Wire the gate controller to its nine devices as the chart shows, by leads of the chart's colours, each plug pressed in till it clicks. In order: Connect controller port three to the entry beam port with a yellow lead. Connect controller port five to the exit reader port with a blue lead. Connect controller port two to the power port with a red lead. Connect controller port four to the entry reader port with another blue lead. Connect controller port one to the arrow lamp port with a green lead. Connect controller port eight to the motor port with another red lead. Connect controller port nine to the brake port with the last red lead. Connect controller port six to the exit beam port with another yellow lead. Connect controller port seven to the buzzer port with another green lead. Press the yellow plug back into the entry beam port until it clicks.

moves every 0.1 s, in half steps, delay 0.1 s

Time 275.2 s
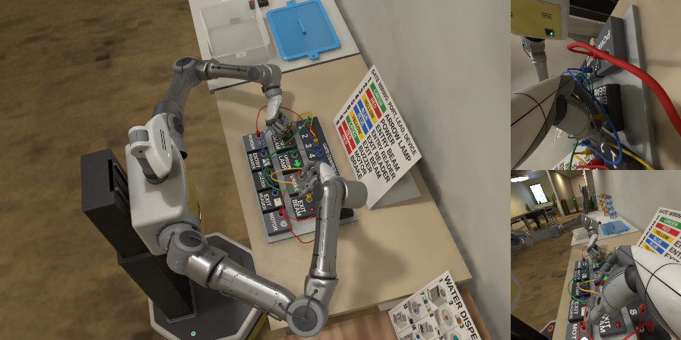C555 R495829460430571512517500598017t516527622i517575624m507547580r489543572e494830355 L485878547560571462553500585000t518460622i519437623m507453576r489457567e388847609

Lt503477490m500500497r500499497
Lt503477489m500500497r500499497
Lt503477489m500500497r500499497
Lt503477489m500500497r500499497
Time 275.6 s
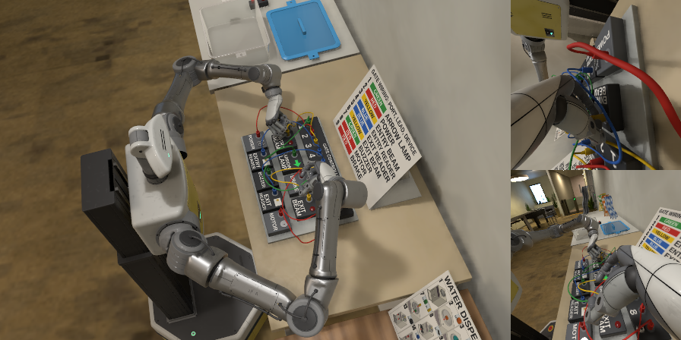C555 R495829460430571512517500598017t516527622i517575624m507547580r489543572e494830355 L485878547560571462553500585000t518460622i519437623m507453572r489456564e388847609

Lt503477489m500499497
L500500498t503477489r500499499
L500504498t503477489m500499498r500498499
L498508498t503477489
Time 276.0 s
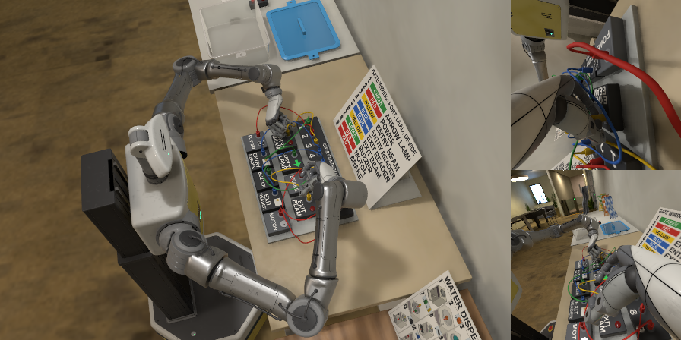C555 R495829460430571512517500598017t516527622i517575624m507547580r489543572e494830355 L485878547560571462553500585000t518460622i519437623m507452569r489455561e388847609

L498512498t503477490
L498514498t503477490
Lt503477490
Lt503477490
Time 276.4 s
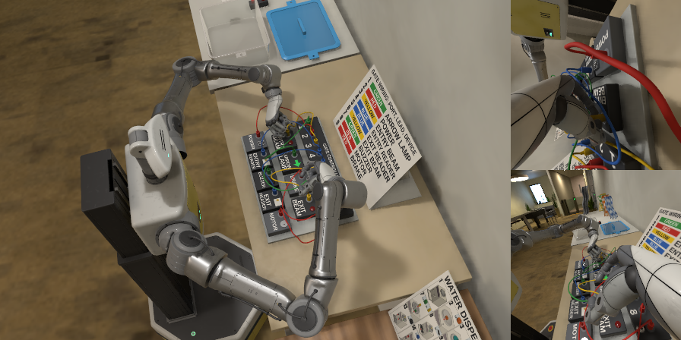C555 R495829460430571512517500598017t516527622i517575624m507547580r489543572e494830355 L485879547560570462553500585000t518461622i519437623m507452567r489453560e388848609

Lt503477490
Lt503477490
Lt503477490
Lt503477490
L500510498t502480491i504520489m500500501r500501501
L500508498t500492496i502508495m500501506r500502504
L500506498t498507500i499494500m500502509r500503507
Lt498512501i498489501m500500507r500501506
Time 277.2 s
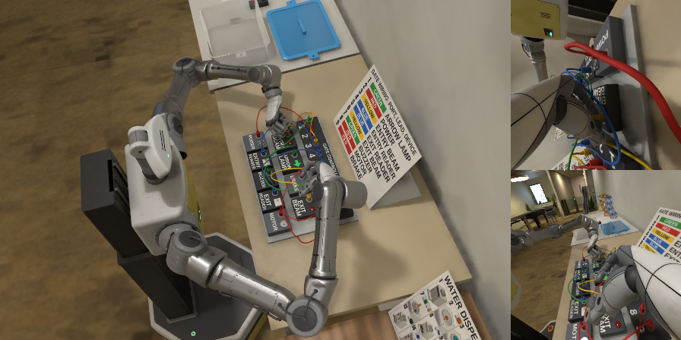C555 R495829460430571512517500598017t516527622i517575624m507547580r489543572e494830355 L485879547560571462553500585001t518462621i519436622m507453573r489455564e388848609

L500502498t498514502i498488502m499500507r500501506
L498496498t498512501i499492501r500501505
Li500498500
Lt499504500
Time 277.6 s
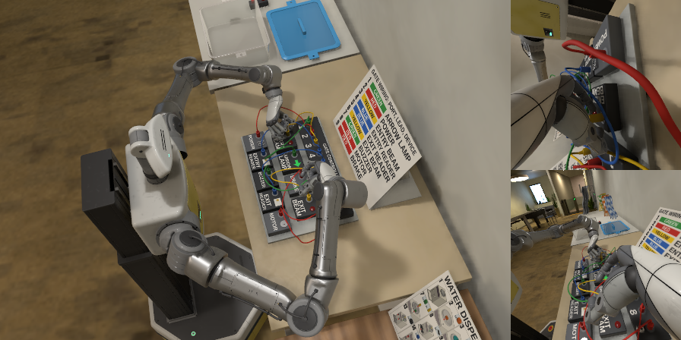C555 R495829460430571512517500598017t516527622i517575624m507547580r489543572e494830355 L486879547560571462553500585021t515476622i517424624m506453580r489457571e388848608

L491486502
L475466511t500501500i500501500
L461442520t500499500
L455422525t501496500e464442513
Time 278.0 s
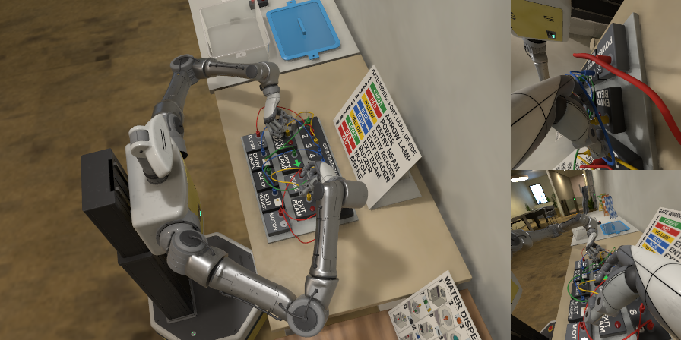C555 R496829460430571512517500598017t516527622i517575624m507547580r489543572e494830355 L481873549560570462553500585022t515477622i517425624m506453580r489457571e384843610

L460410524e469434511
L467404517
L475400511
L484396507t500499500
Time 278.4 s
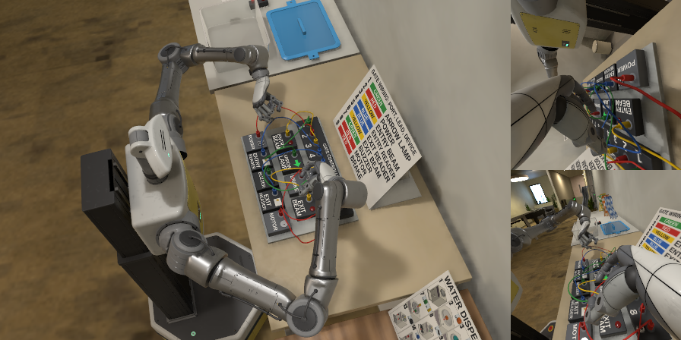C555 R495829460430571512517500598017t516527622i517575624m507547580r489543572e494830355 L475856553560570463553500585018t516474622i517425624m506453580r489457571e378832612

Re503504507 L489396512e510454502
Re503506507 L489400522e508454502
Re502500502 L484414544500500500500e498462500
L474438568e484476498
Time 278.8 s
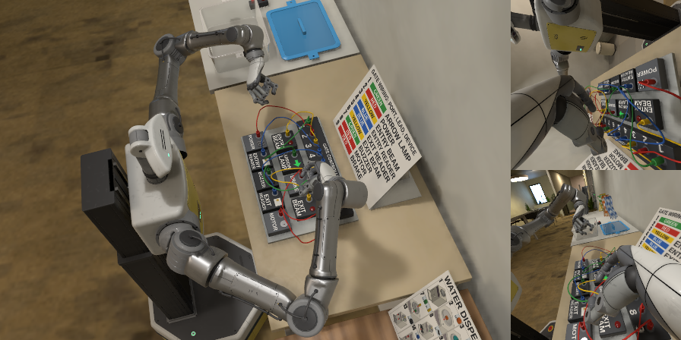C555 R496829460430571512517500598017t516527622i517575624m507547580r489543572e494830355 L473835557560571463553500585017t516473622i517425624m506453580r489457571e377821612

L469464581e488500499
L472484580e496532501
L479496559e503534503
L490500528
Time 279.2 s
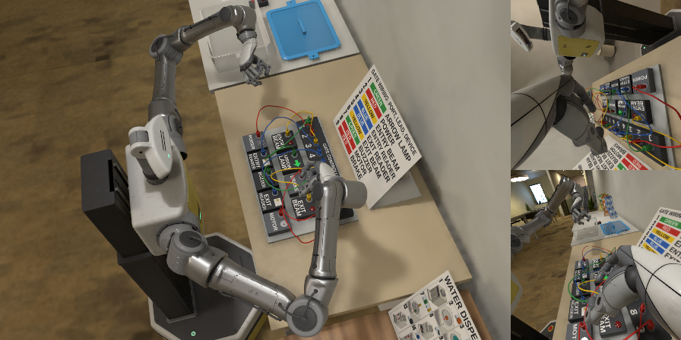C555 R495829460430571512517500598017t516527622i517575624m507547580r489543572e494830355 L467829575560570462553500585017t516473622i517425624m506453580r489457571e373822612

hold
hold
hold
hold
hold
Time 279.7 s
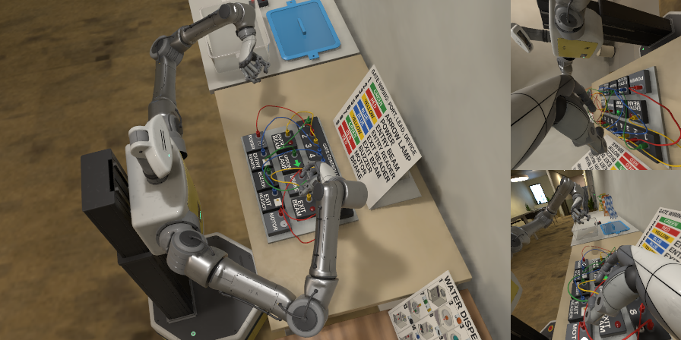C555 R495829460430571512517500598017t516527622i517575624m507547580r489543572e494830355 L467829575560571462553500585017t516473622i517425624m506453580r489457571e373822612

L494498499
hold
L497498497
hold
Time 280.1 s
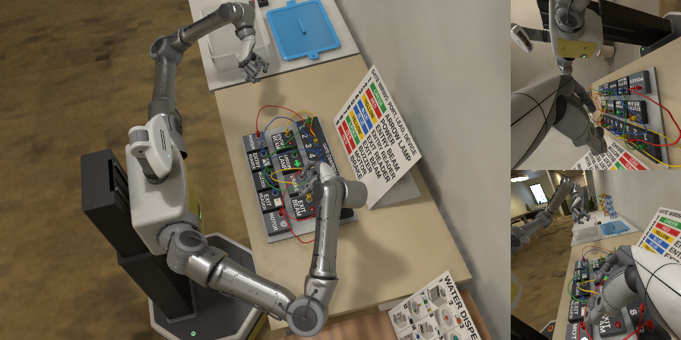C555 R495829460430571512517500598017t516527622i517575624m507547580r489543572e494830355 L466829576560571463553500585017t516473622i517425624m506453580r489457571e373822612

hold
hold
hold
hold
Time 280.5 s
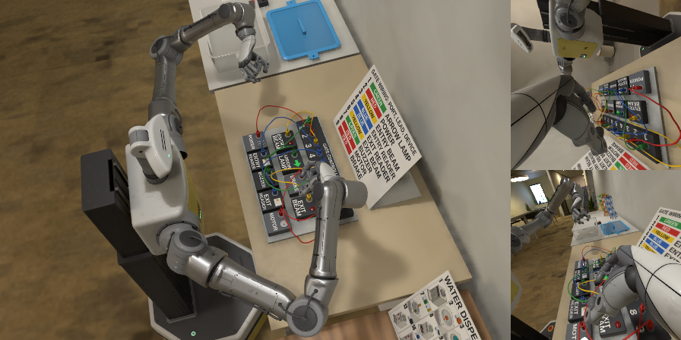C555 R495829460430571512517500598017t516527622i517575624m507547580r489543572e494830355 L467829576560571463553500585017t516473622i517425624m506453580r489457571e373822612

hold
hold
hold
hold
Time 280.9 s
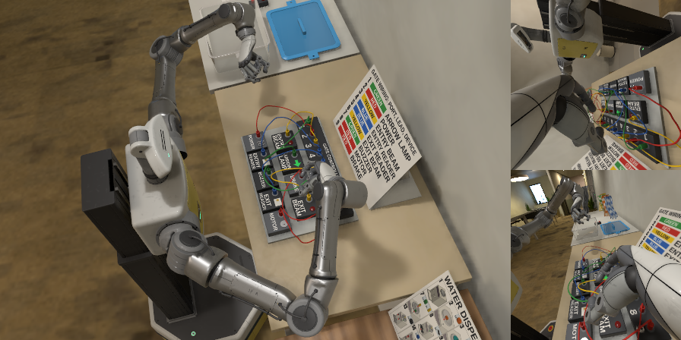C555 R495829460430571512517500598017t516527622i517575624m507547580r489543572e494830355 L467829576560571463553500585017t516473622i517425624m506453580r489457571e373822612

done
